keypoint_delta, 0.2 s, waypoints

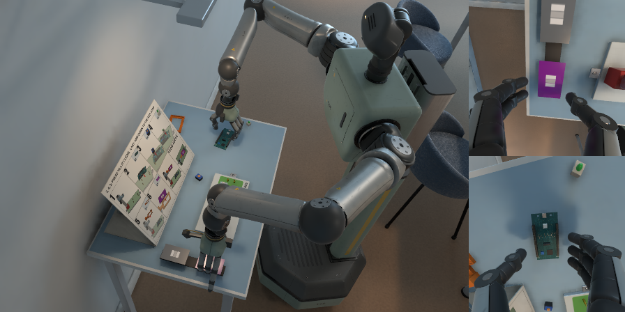R 54 1217 1123, 1 100 1, 93 0 -37, 69, tips 0 -44 145, 23 42 147, 0 42 147, -23 43 147. L 19 1191 548, -1 100 -6, 25 6 97, 62, tips 0 41 145, 23 -39 147, 0 -39 147, -23 -103 129. Base. Camera 2037, 6 78 63, 100 -7 0

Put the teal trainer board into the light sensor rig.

R499515500496500502504499497i500500500m500500500r500500500 L500500500499500495501501504t500500500i500500500m500500500r500501500 B500500500
